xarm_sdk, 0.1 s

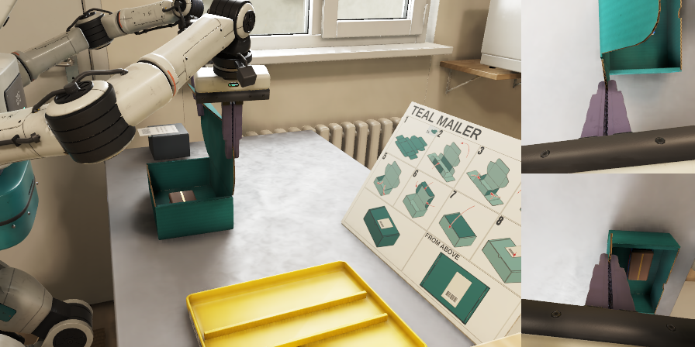R 534 -190 193, 5 24 -97, -99 14 -1, 2. L 543 114 192, 4 -31 -95, -100 -8 -1, 2. Base. Camera 317 -999 500, 30 87 -39, 95 -32 0
right.set_servo_cartesian([534.2, -190.1, 193.2, -179.2, 14.0, -97.6])
right.set_gripper_position(12)
left.set_servo_cartesian([543.1, 114.4, 192.2, -179.2, -18.2, -85.9])
left.set_gripper_position(12)
base.move(0.0, 0.0, 0.0)

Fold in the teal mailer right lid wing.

right.set_servo_cartesian([527.6, -189.1, 193.2, -179.1, 14.5, -108.6])
right.set_gripper_position(1)
left.set_servo_cartesian([535.5, 112.4, 192.2, -179.2, -18.2, -74.9])
left.set_gripper_position(0)
base.move(0.0, -0.1, 0.0)
